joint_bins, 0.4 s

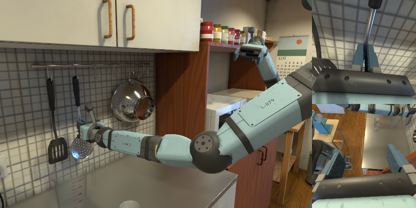R joints 43 24 -22 125 -85 85 -29, 443 -89 547, -8 90 -42, 98 16 15, 94. L joints 42 32 -29 49 28 10 14, 873 531 271, 100 0 6, 0 -100 -1, 8. Torso joints 501. Camera 81 954 541, 65 -73 -21, -75 -67 1

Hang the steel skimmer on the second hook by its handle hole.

128 128 128 128 128 128 128 255 127 128 129 129 128 127 127 139 128
